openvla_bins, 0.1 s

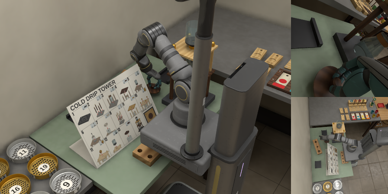R 39 -59 1944, -16 74 65, 97 22 -1, 12, tips 13 27 103, 20 52 105, 4 52 105. Base. Camera 1237, -1 -77 -63

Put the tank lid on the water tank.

129 114 116 128 125 126 0 128 125 129 128 129 128 128 129 129 128 128 128
